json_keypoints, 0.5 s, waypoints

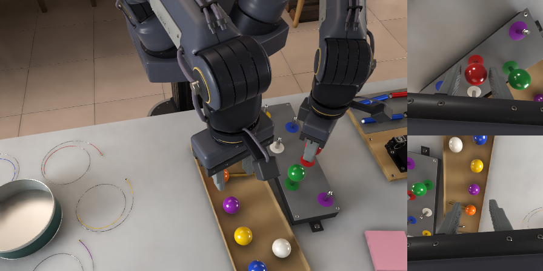R 625 -201 181, 3 7 -100, 14 -99 -7, 45. L 579 11 88, 4 5 -100, 59 -81 -2, 45. Camera 870 -350 664, -56 22 -80, 37 93 0
{"right": {"points": [621.4, -209.7, 300.8, 620.7, -169.1, 183.4, 629.7, -233.0, 179.1]}, "left": {"points": [574.3, 5.5, 208.1, 598.0, -14.9, 87.8, 559.7, 37.2, 88.8]}}

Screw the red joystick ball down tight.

{"right": {"points": [621.5, -209.7, 300.8, 620.8, -169.1, 183.3, 629.8, -232.9, 179.0]}, "left": {"points": [573.8, 4.4, 207.8, 610.5, 16.8, 89.7, 547.1, 4.9, 86.4]}}
